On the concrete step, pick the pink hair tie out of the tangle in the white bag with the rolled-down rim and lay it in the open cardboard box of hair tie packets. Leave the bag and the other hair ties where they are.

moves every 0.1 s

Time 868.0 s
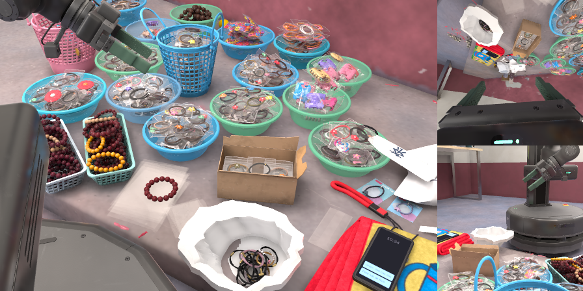C537 R465584429579561497487521597110e417459417

R500499499500500500460
R503501497503502500460
R509504492508505500460
R515507488513507501500
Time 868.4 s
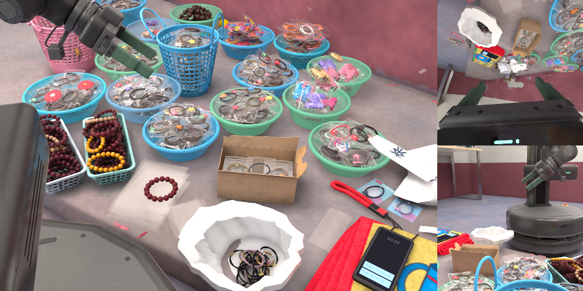C537 R468586427579561498492513599098e419460417

R519508486515509502500
R520509485516511503460
R521509485516512504460
R521510484515512504461
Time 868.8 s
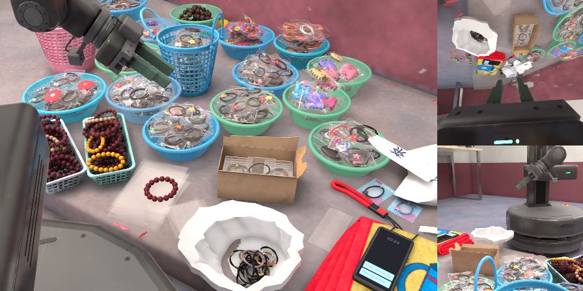C537 R477590421576565500508490599021e433461417

R521511485514512505500
R520512485513513506500
R520512485513513507500
R519512485512514508500
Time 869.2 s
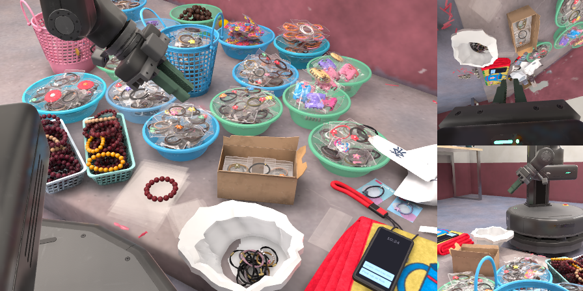C537 R486595415569572500528473592015e449463414

R519513485510514509500
R519514486509515509500
R518515486508515509500
R517516486507515510500
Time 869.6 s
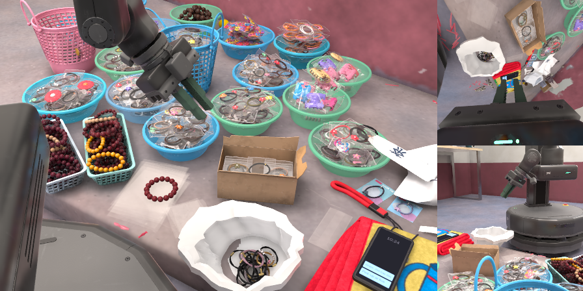C537 R494602409558581495552468579015e463464407

R517517486507515510500
R516518487506516511500
R515519487504516511500
R514521487503516511500
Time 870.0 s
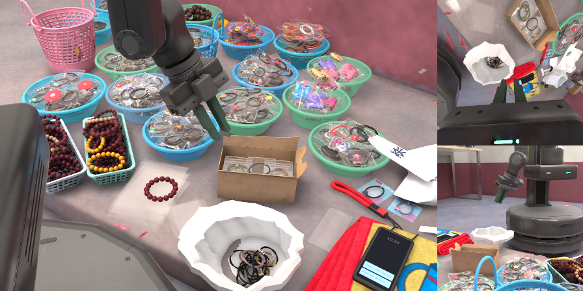C537 R501610403542590489573473562015e475467401

R514522487503516511500
R513524487503516511500
R512526487503515511500
R511527487502514510500
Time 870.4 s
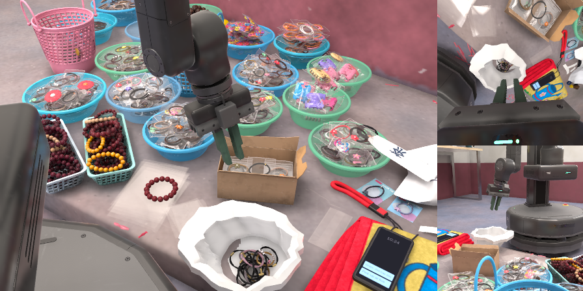C537 R506621398524596486589484542015e484474399

R510526487502514509500
R507527488502513508500
R506530487503513508500
R505533486505513507500
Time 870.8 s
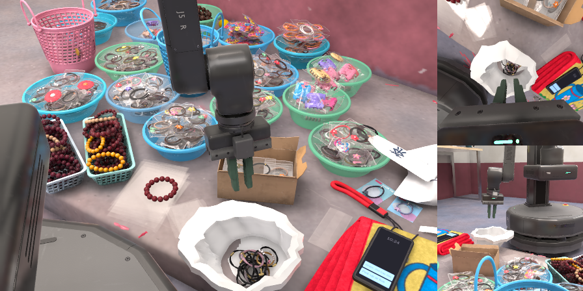C537 R510634392509599487597495523015e488485400

R504536485507513506500
R503537485508512505500
R502533488508510504500
R501525490507507502500
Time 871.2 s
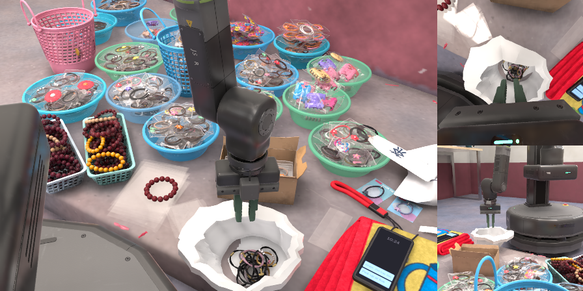C537 R511649387501600498600500507015e496498397

R500513494504504501500
hold
hold
hold
hold
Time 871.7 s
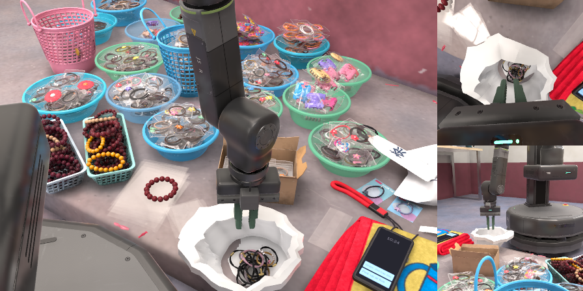C537 R511651386500600500600500505015e498501396

hold
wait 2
R499507498500495500500
R498516497500491500500
R498525496500490500500
